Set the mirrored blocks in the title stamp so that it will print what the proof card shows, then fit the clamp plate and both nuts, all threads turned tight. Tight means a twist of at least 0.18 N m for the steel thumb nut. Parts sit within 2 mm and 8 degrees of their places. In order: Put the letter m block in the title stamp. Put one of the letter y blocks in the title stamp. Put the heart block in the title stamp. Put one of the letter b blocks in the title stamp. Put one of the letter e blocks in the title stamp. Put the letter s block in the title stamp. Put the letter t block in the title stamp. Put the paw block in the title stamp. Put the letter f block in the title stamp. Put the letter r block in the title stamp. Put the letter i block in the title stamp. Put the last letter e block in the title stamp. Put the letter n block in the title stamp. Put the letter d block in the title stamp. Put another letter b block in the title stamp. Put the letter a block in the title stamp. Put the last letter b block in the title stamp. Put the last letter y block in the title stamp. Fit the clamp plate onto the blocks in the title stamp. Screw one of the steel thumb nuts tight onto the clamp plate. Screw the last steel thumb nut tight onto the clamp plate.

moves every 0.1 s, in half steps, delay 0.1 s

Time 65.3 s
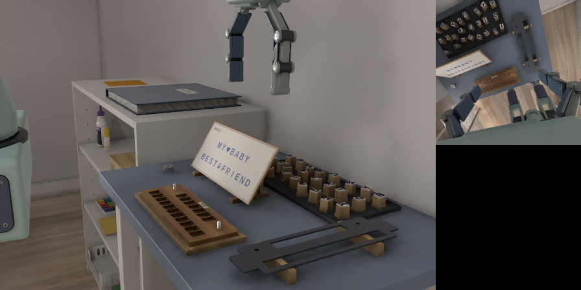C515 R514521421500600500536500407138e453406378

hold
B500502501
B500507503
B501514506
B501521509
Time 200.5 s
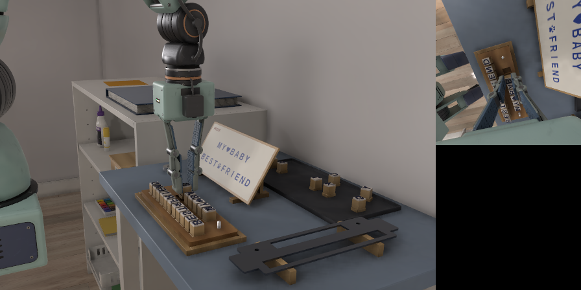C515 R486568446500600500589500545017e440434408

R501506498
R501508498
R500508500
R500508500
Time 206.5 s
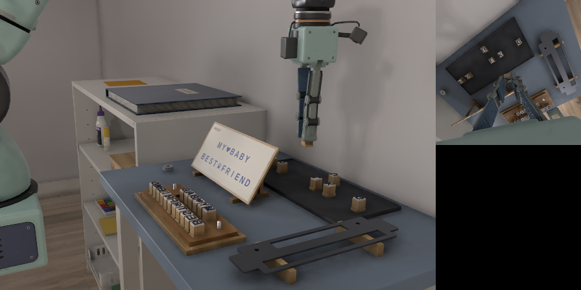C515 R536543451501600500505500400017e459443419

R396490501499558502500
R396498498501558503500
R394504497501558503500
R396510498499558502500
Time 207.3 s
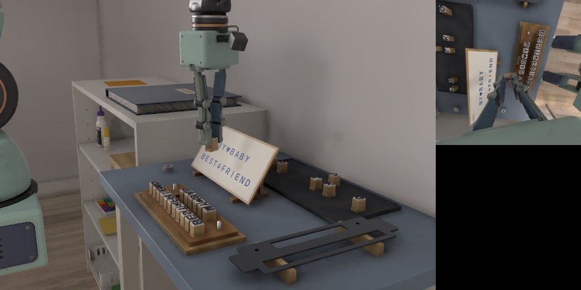C515 R492549450501600499427500432017e430432410

R439576498502554501500
R465576498502538501500
R488566499500518500500
R498544499
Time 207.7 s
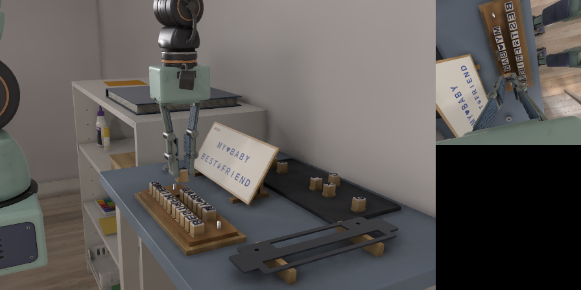C515 R483564450500600500411500455017e433433413

R500524500500502500500
hold
hold
hold
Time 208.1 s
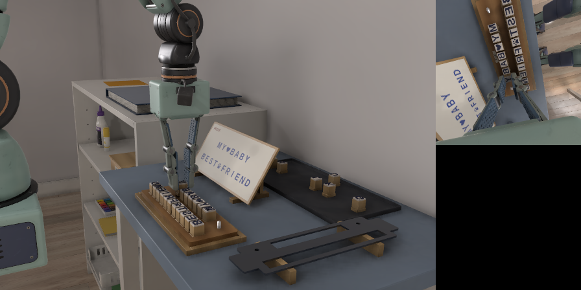C515 R483567450500600500410500456017e435434415

R500502500
R500506500
R500508500
R500508500
R500508500
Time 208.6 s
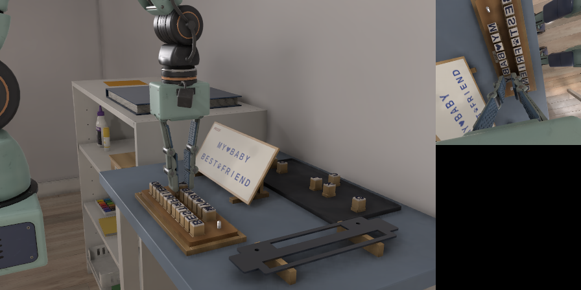C515 R483569450500600500410500456017e436434416

R500510500
hold
hold
R500502500500500500510
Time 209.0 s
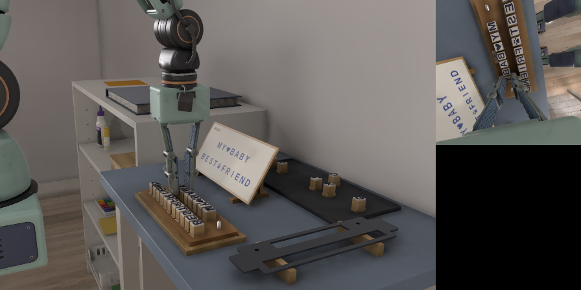C515 R483570450500600500410500456017e437434417

R500502500500500500508
hold
hold
R501494498500498500540
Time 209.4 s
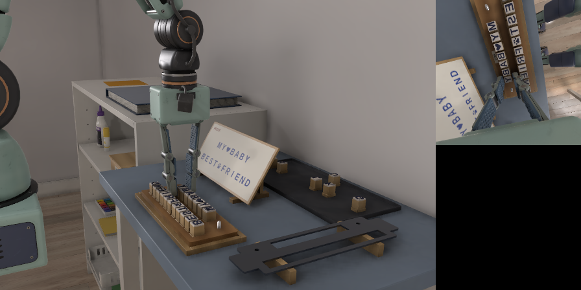C515 R483570450500600500410500456025e437434417

R508472491500490500540
R519452482500480500540
R542454463502464501540
R564466444500450500540
